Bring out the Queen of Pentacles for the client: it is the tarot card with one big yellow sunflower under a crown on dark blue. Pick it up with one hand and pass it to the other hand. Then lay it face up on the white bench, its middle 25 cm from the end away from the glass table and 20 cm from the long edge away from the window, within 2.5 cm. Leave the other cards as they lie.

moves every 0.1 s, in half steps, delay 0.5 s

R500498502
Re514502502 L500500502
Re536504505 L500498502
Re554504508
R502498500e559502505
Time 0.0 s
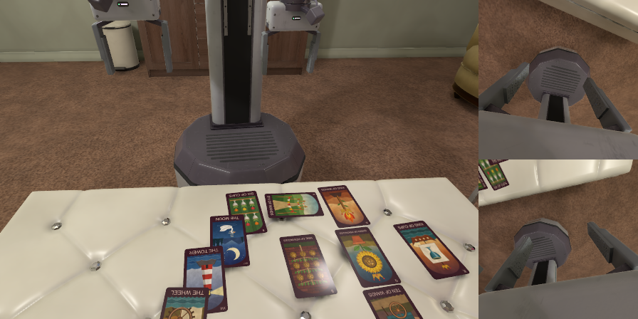C537 R450549387500600500401500486104e440513457 L529559415500600500401500486104e558513483

Re560500501
Re559500496
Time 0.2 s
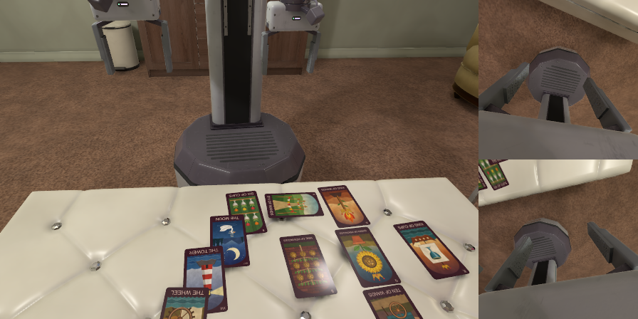C537 R450549387500600500401500486104e440513457 L529559415500600500401500486104e558513483

R502500500500500500478e557498494 L502500499500500500478
R507500487496498499500e544496490 L508500477494500499500
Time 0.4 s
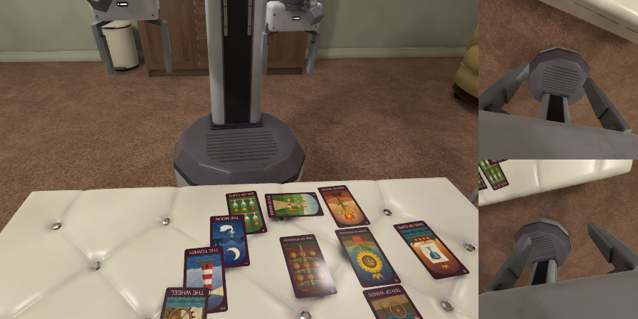C537 R450549387500600500401500486104e446513458 L529559415500600500401500486104e558513483

R516500471490494498500 L517500451490500499500
R526502453484492496500 L524500422484500498500
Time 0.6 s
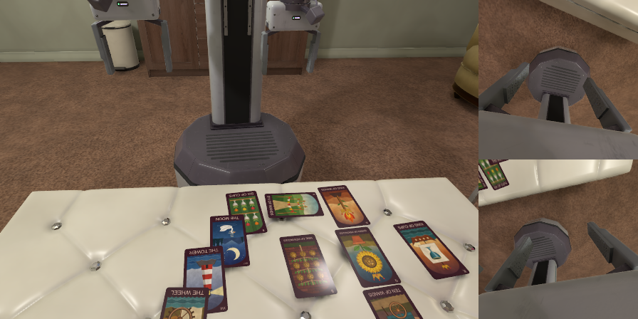C537 R450549387500600500401500486104e451513458 L529559415500600500401500486104e558513483

R533502442479490495500 L531500401480500497500
R538502433477488492500 L535500387476500496500
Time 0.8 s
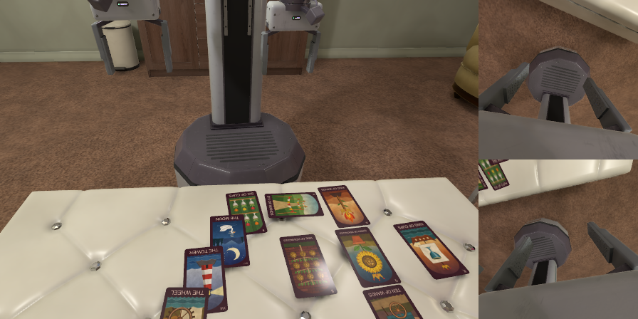C537 R451549387500600500401500486100e457513457 L529559415500600500401500486103e558513483

R541500428475488492500 L539500380474500497500
R542500426475488492500 L539500378472500497500
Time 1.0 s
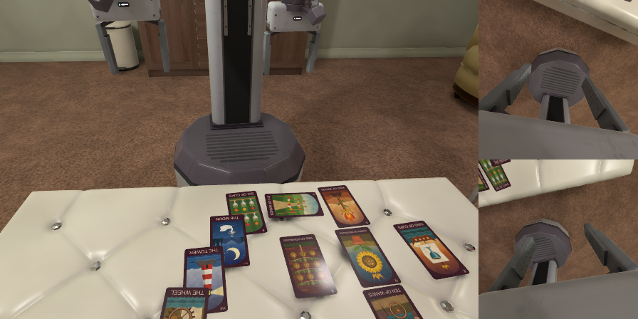C537 R452549384501600498401501485083e460513456 L531559411501600497401500487088e559513481

R541502428473486493500 L540498376472500497500
R541500428473486493500 L539498378474500496500
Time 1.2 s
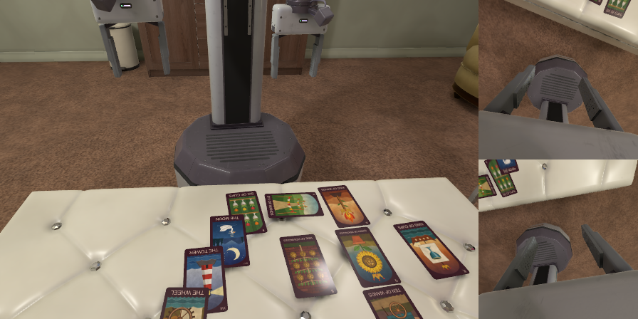C537 R456549377504599489402502480082e461513455 L534559399502599489401500487082e559513476

R541500428473488491500 L537496377474500496500
R541498428475488492500 L538496376472500497500
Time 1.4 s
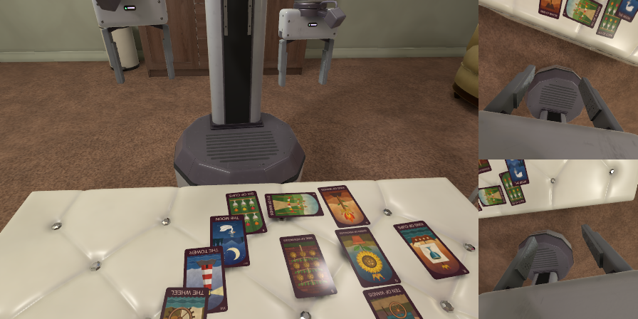C537 R459550372506598484403503477082e463512452 L537559390502599483401500486082e560513470

R541500428475488492500 L539496378472500497500
R541498428475486492500e500496469 L539496378472500497500
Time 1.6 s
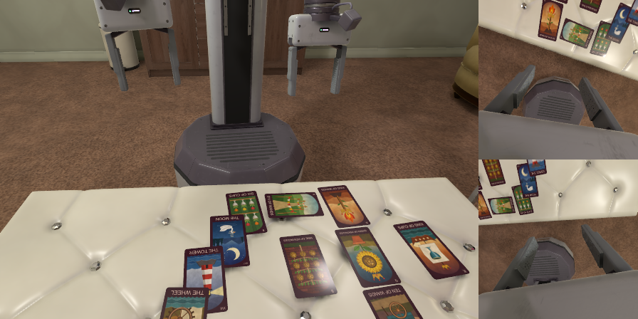C537 R463550364510597476404503473082e464512451 L541560378504597474401500486082e561512464

R541498430473488491500e494496467 L539496378472500495500
R538498433475488492500 L535496385474500496500
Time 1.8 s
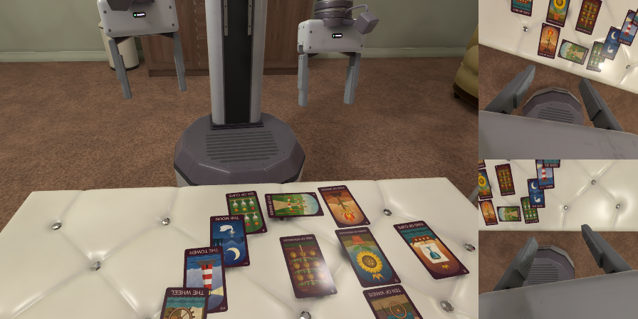C537 R467550357513594468405503468082e465511449 L545560365505594467401500486082e562511458

R534498440479490493500 L532494399478500497500
R526496453483492496500 L527494420482500499500
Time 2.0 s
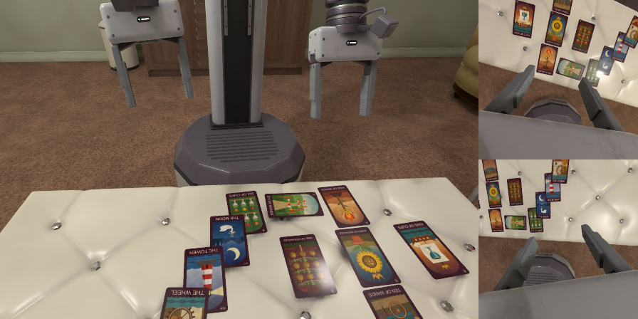C537 R471550350517591462407503464082e467510446 L548560353506591458401500486082e563510451

R519496468486494497500 L519496441486500498500
R510498484492496498500 L510496469
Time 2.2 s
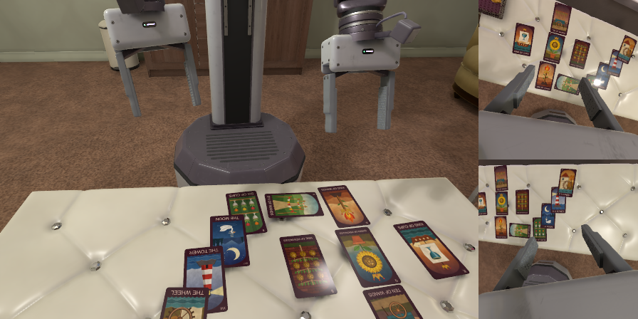C537 R475550342522587455409502460082e466510443 L552560341507587451401500486082e564507445

L503496488496500499500
R500498500
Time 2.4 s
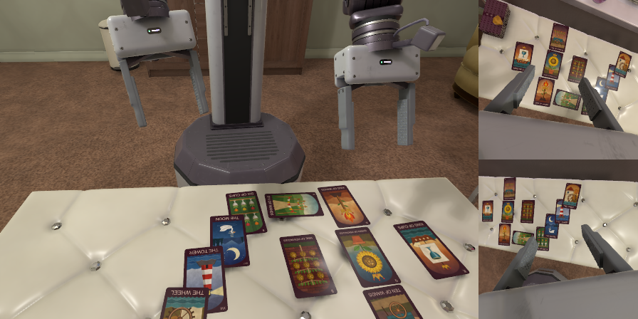C537 R479550336526583450410501456082e466510440 L556559331508583444401501486082e564505438

hold
hold
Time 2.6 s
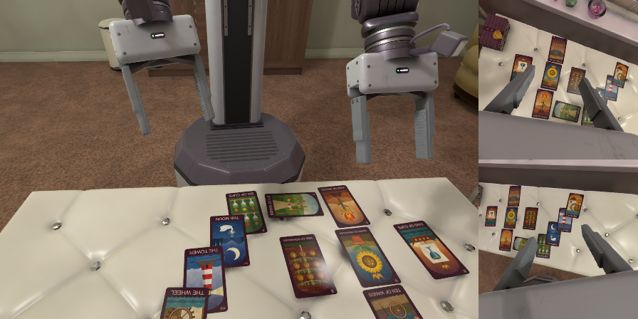C537 R481550332528579446411500454082e465509438 L558559323509579440401500486082e564502434

hold
hold
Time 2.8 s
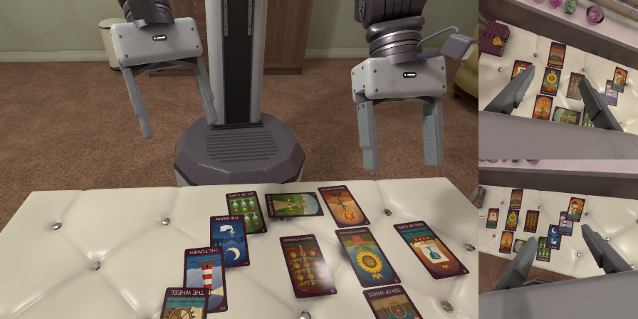C537 R482550332528579446412500453082e465509438 L558559322509579439401500486082e564502433

L499498504
hold
hold
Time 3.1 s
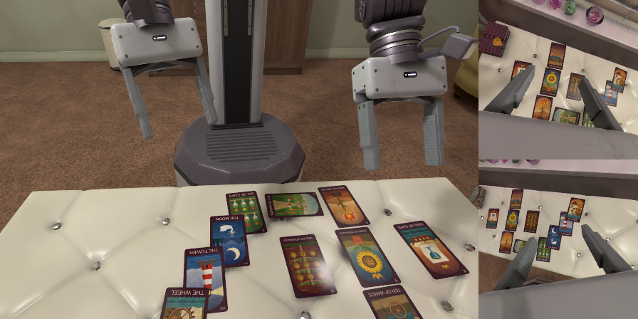C537 R482550331528579446412500453082e465509438 L558559322509579439401500486082e564502433

hold
R500498502
R500502502 L502504500
R500514502e502516499 L501514502e503514497
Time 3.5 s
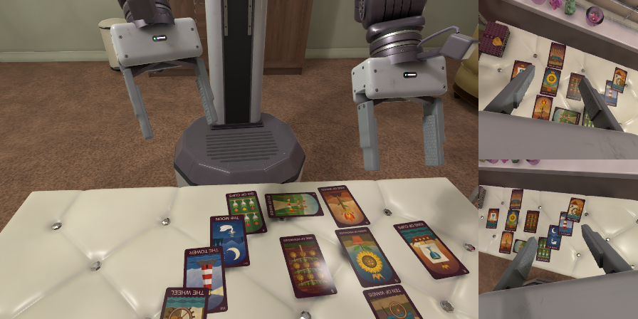C537 R482550332528579446412500453082e465509438 L558559323509579439401500486082e564502433

R500530502e502532499 L500528502e503530497
R500544502e500546498 L500542502e500544498
R500552502e496548499 L500552500e497544495
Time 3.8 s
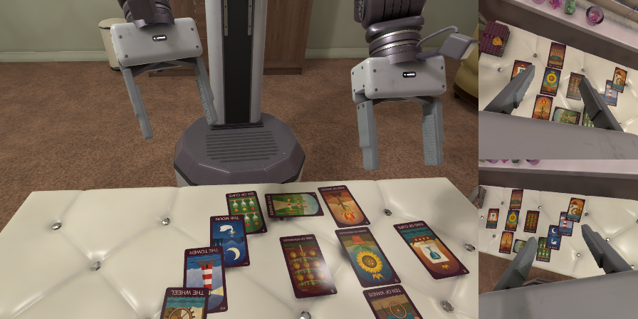C537 R481550332528579446412500453082e465509438 L558559323509579439401500486082e564502433

R500556502e494548499 L500556502e497544495
R500552502e496546499 L500550502e499544496
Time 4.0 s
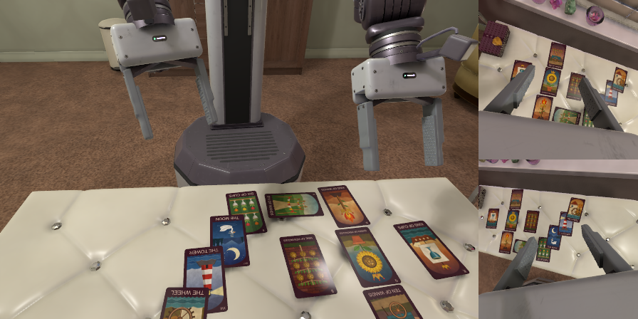C537 R481551332528579446412500453082e465510438 L558560323509579439401500486082e565503433

R500544500e499544498 L500544502e499544498
R500542502e499544498 L500542502e499544498
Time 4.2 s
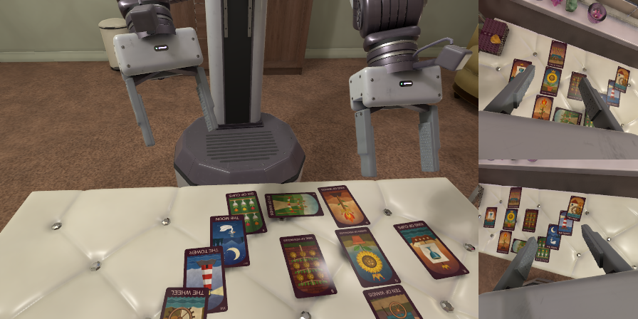C537 R481557332528579446412500453082e466514438 L558566323509579439401500486082e565507433

R500542502e499544498 L500544502e499544498
R500540502e499544498 L500540502e499544496
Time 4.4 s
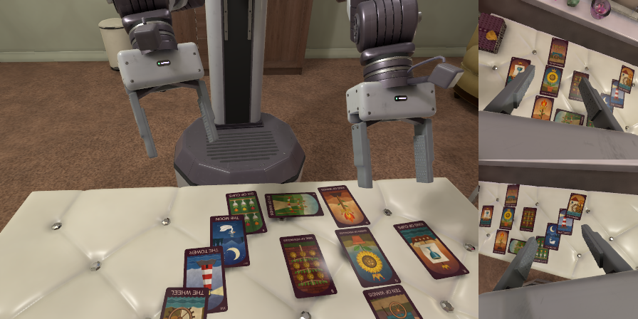C537 R481563332528579446412500453082e465519438 L558572323509579439401500486082e565512433

R500540500e499544496 L500540500e499544496
R500542500e499546496 L500542500e499544496
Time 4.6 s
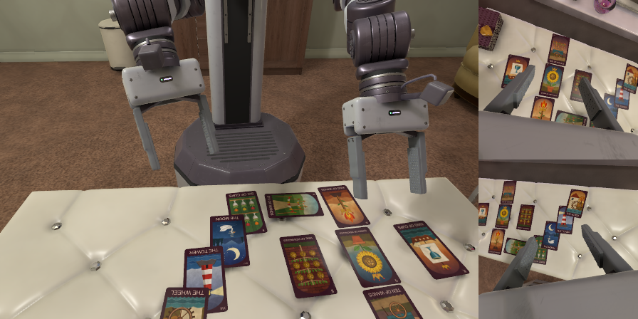C537 R481566332528579446412500453082e465524438 L558575323509579439401500486082e565516433

R500546500e499546498 L500546502e499546498
R500546502e499546498 L500546502e499544498
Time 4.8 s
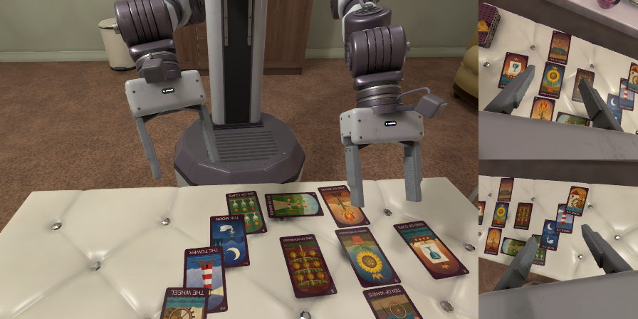C537 R481571332528579446412500453082e465528438 L558580323509579439401500486082e565521433

R500544502e499546498 L500544502e499544498
R500540502e500544498 L500540500e500544498
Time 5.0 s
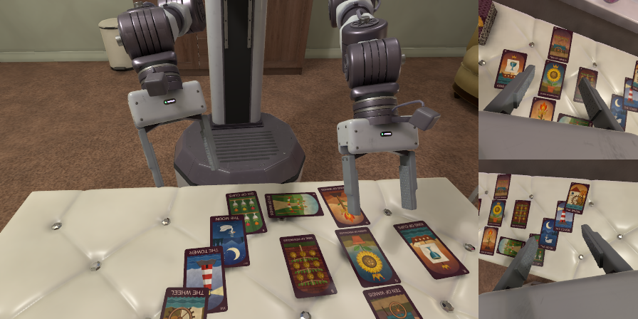C537 R481575332528579446411500453082e465532438 L558584323509579439401500486082e565525433

R500532502e503544497 L500532502e502546499
R500522500e503534497 L500520502e502534499
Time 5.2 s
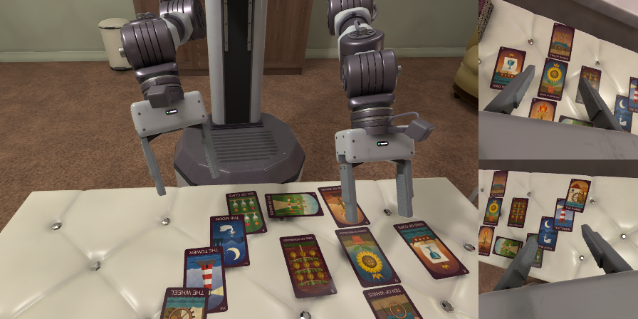C537 R481581332528579446411500453082e465537438 L558590323509579439401500486082e565530433

L500508502
L500500500
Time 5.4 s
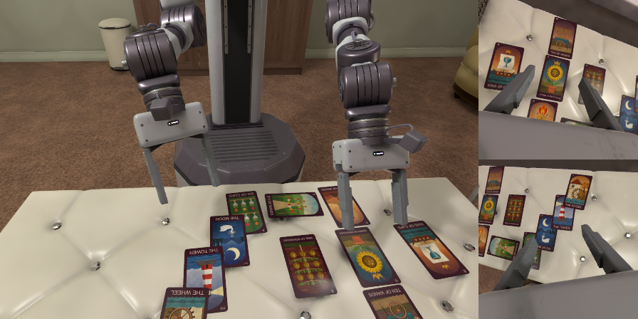C537 R481584332528579446412500453082e465542438 L558593323509579439401500486082e565534433

hold
hold
